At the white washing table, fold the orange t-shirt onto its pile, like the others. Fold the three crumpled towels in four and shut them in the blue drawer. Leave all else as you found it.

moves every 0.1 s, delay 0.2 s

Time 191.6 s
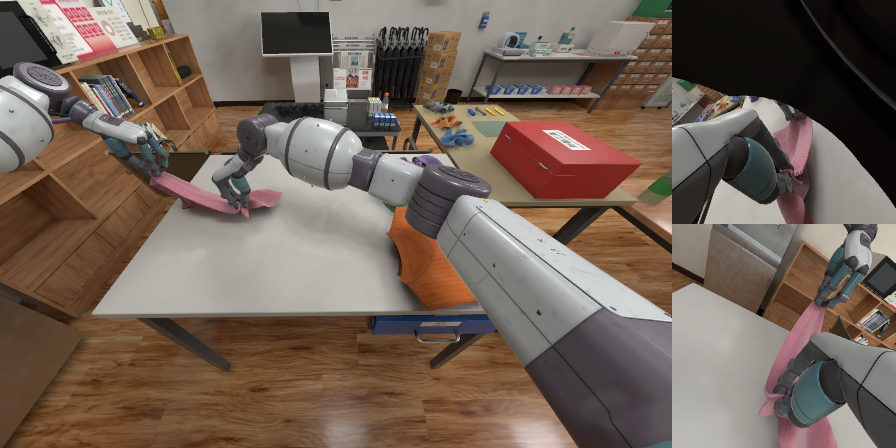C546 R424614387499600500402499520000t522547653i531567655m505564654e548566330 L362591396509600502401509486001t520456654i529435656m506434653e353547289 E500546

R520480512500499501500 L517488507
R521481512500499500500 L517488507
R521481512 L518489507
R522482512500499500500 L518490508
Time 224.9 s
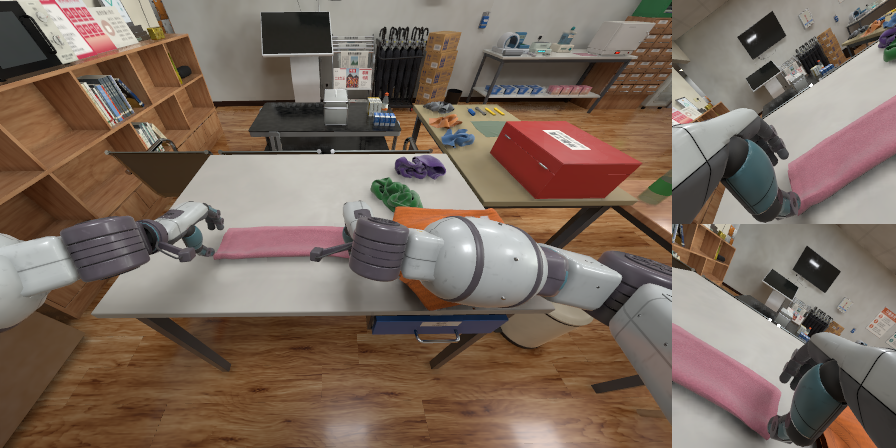C546 R509612349499596528500472596053t521521653i530595654m506594654e624588296 L416611348500596527500527404053t522479653i530406655m506406654e328548234 E500546

R503484503495500500500 L496484503494500500500
R502489503496500500500 L497489502496500500500
R501494502 L498493502498500500500
hold
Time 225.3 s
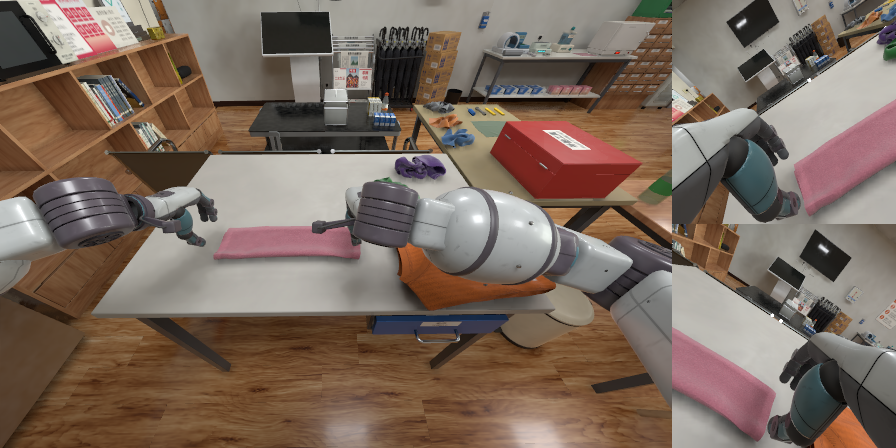C546 R511604350499598519500481598053t521521653i530595654m506594654e623582299 L414603349500598518500518402053t522479653i530406655m506406654e328546235 E500546

L500500500
hold
hold
E495508
E481531
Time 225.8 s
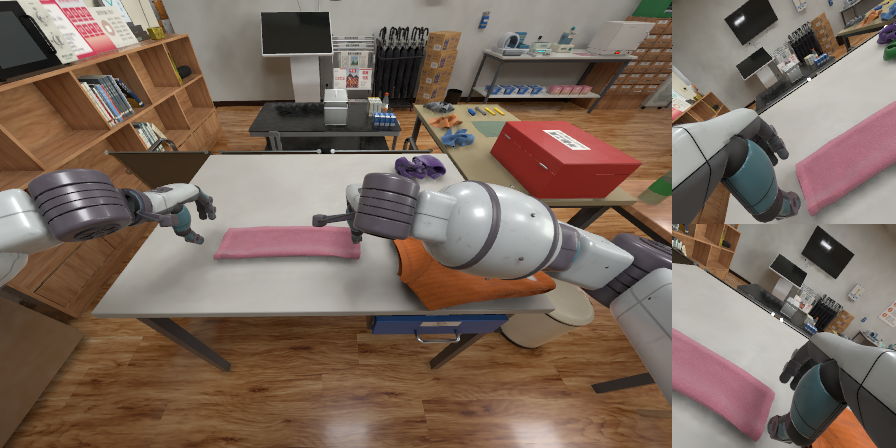C546 R511603350499598517500483599053t521521653i530595654m506594654e623581300 L413602349500599517500517401053t522479653i530406655m506406654e328545235 E500546

E462561
E448583
E448584
E461562
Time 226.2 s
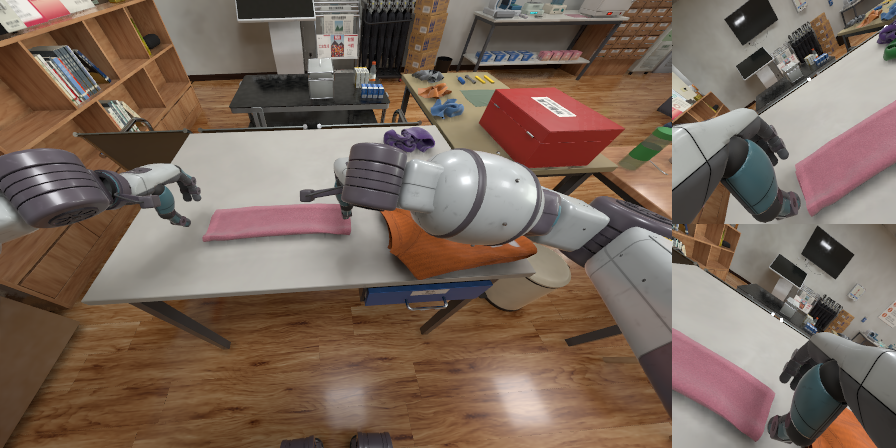C554 R501601352498598517492483598053t521521653i530595654m506594654e617579312 L404600344499599517508517402053t522479653i530406655m506406654e329543223 E495554

hold
hold
hold
hold
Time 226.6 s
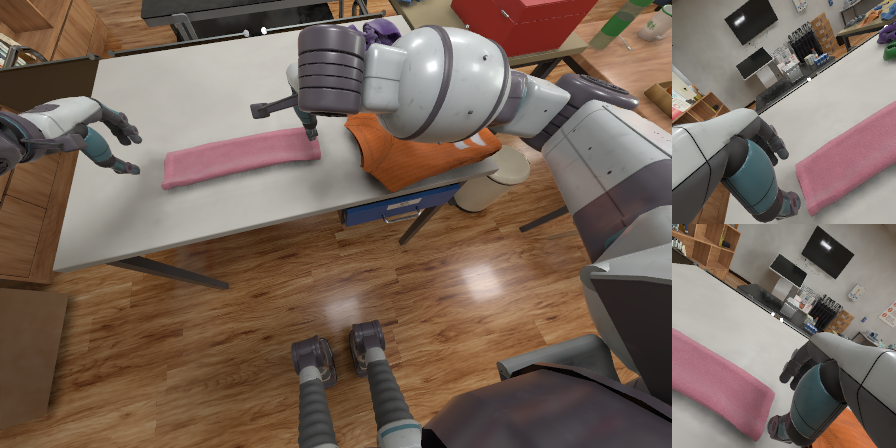C568 R482597356495598517476483596053t521521653i530595654m506594654e603575334 L387596332496599517524517404053t522479653i530406655m506406654e332539200 E486568

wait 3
B494500500
B482500500
B467500500
B454500500
